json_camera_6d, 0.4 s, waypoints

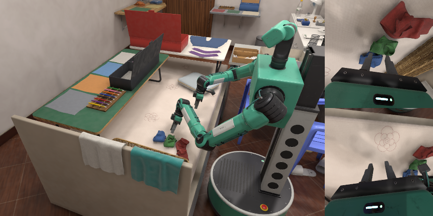R 254 -18 1741, -17 81 57, -10 56 -82, 35. L 71 159 1646, -36 90 25, 2 28 -96, 38. Base. Camera 1150, 0 -82 -57
{"right": {"position": [0.254, -0.018, 1.741], "rotation": [0.980, 0.198, 0.013, -0.102, 0.557, -0.824], "gripper": 0.035}, "left": {"position": [0.071, 0.159, 1.646], "rotation": [0.933, 0.340, 0.121, 0.022, 0.280, -0.960], "gripper": 0.038}, "base": [0.000, 0.000, 0.000]}

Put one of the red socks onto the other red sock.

{"right": {"position": [0.254, -0.018, 1.741], "rotation": [0.980, 0.198, 0.013, -0.102, 0.557, -0.824], "gripper": 0.035}, "left": {"position": [0.088, 0.162, 1.609], "rotation": [0.935, 0.309, 0.173, 0.052, 0.363, -0.930], "gripper": 0.038}, "base": [0.000, 0.000, 0.000]}
